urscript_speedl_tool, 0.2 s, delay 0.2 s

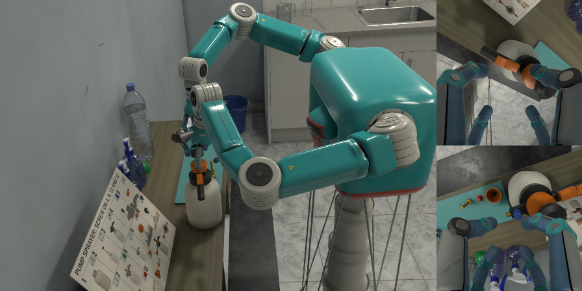R -113 673 1163, -1 100 -2, -90 -2 -43, 43, tips 0 -29 123, 29 0 123, 0 28 123, -28 0 123. L -102 674 1022, -16 97 17, -96 -19 20, 69, tips 0 41 123, 41 0 123, 0 -41 123, -41 0 123. Base. Camera 981, -4 53 85, 100 8 0

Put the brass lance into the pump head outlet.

speedl(in_tool([-0.079, -0.091, 0.157, 0.02, 0.03, -1.30]), a=5) # right
rq_move(246) # right
set_thumb([0.000, 0.032, -0.011]) # right
set_index([-0.035, 0.000, -0.018]) # right
set_middle([0.000, -0.035, -0.021]) # right
set_ring([0.037, 0.000, -0.021]) # right
speedl(in_tool([-0.099, 0.087, 0.013, 0.38, 0.12, 0.92]), a=5) # left
rq_move(113) # left
set_thumb([0.000, 0.000, 0.000]) # left
set_index([0.000, 0.000, 0.000]) # left
set_middle([0.000, 0.000, 0.000]) # left
set_ring([0.000, 0.000, 0.000]) # left
set_base([0.000, 0.000, 0.00])
